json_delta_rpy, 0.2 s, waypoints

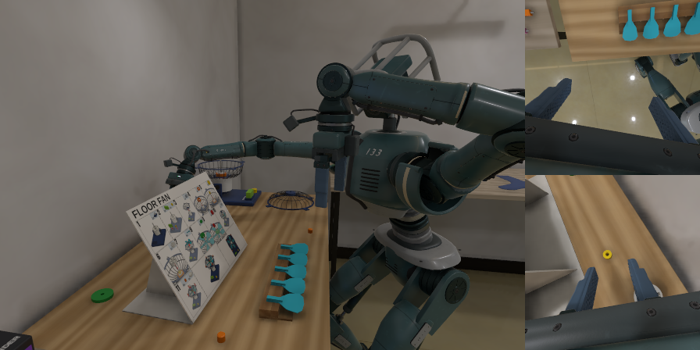R 683 -308 135, 40 41 -82, 71 -70 1, 44. L 379 291 330, 0 -1 -100, -71 -71 0, 110. Base. Camera 675 824 507, -27 -93 -23, -96 28 0

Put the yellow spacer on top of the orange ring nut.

{"right": {"position": {"x": 0.1, "y": -0.2, "z": -0.2}}, "left": {"position": {"x": 0.1, "y": -0.2, "z": -0.1}}, "base": {"forward": 16.9, "left": 27.3, "turn_left": -0.9}}
